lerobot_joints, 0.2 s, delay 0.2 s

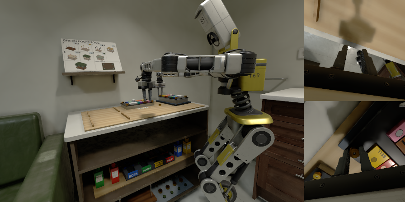R joints 82 60 -78 51 -96 91 72, 498 -534 887, 0 0 -100, -99 -15 0, 22. L joints 93 5 -90 63 -88 92 16, 517 -4 926, 0 0 -100, -67 -74 0, 31. Torso joints 357. Base. Camera 318 870 1075, 19 -97 -18, -98 -18 -4
{"right_j1.pos": 81.7, "right_j2.pos": 59.7, "right_j3.pos": -77.5, "right_j4.pos": 51.1, "right_j5.pos": -96.4, "right_j6.pos": 91.3, "right_j7.pos": 72.1, "right_grip.pos": 20, "left_j1.pos": 92.9, "left_j2.pos": 5.1, "left_j3.pos": -89.8, "left_j4.pos": 63.0, "left_j5.pos": -87.6, "left_j6.pos": 92.1, "left_j7.pos": 15.8, "left_grip.pos": 28, "t1.pos": 356.7, "forward.pos": 0.0, "left.pos": 0.0, "turn_left.pos": 0.0}

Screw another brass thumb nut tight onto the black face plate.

{"right_j1.pos": 83.1, "right_j2.pos": 59.6, "right_j3.pos": -80.5, "right_j4.pos": 50.7, "right_j5.pos": -94.7, "right_j6.pos": 90.5, "right_j7.pos": 33.9, "right_grip.pos": 27, "left_j1.pos": 92.7, "left_j2.pos": 5.1, "left_j3.pos": -89.8, "left_j4.pos": 63.1, "left_j5.pos": -87.7, "left_j6.pos": 92.0, "left_j7.pos": 15.8, "left_grip.pos": 28, "t1.pos": 358.0, "forward.pos": 0.0, "left.pos": 0.0, "turn_left.pos": 0.0}
